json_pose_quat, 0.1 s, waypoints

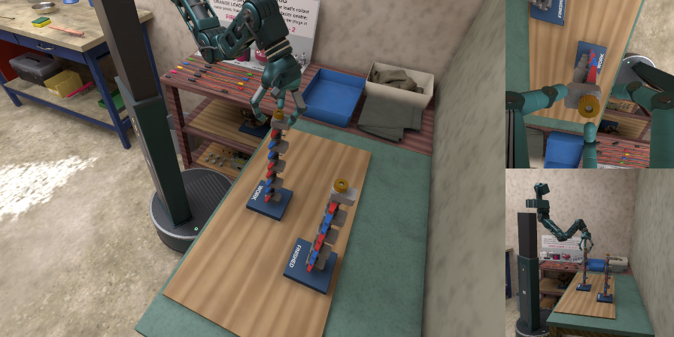R 102 -582 394, 1 0 -100, -24 97 0, 66, tips 0 -42 148, 36 21 148, -36 21 148. Base. Camera -300 -1049 842, 39 56 -73, 83 -56 2
{"arm": {"position": [0.102, -0.582, 0.394], "rotation": [0.004, -0.120, 0.993, -0.001], "gripper": 0.066, "thumb": [0.000, -0.042, 0.148], "index": [0.036, 0.021, 0.148], "middle": [-0.036, 0.021, 0.148]}, "base": [0.000, 0.000, 0.000]}

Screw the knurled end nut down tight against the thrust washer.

{"arm": {"position": [0.102, -0.581, 0.401], "rotation": [0.003, -0.125, 0.992, -0.001], "middle": [-0.035, 0.020, 0.148]}}
